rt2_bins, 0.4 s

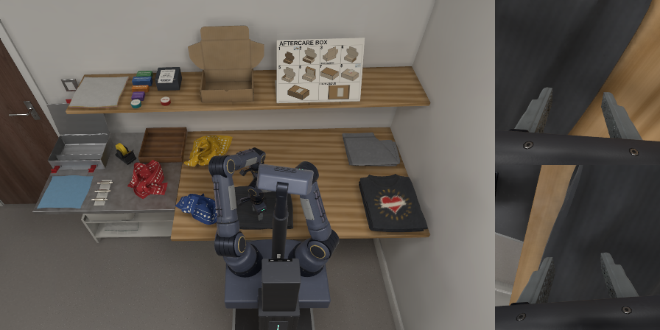R 314 81 892, 1 -1 -100, 90 43 0, 53. L 508 78 893, 1 -1 -100, 90 43 0, 57. Base. Camera -720 77 2449, 66 3 -75, 1 -100 -3

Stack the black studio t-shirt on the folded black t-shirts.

0 126 106 127 124 127 69 132 128 107 127 125 127 69 135 128 128 128
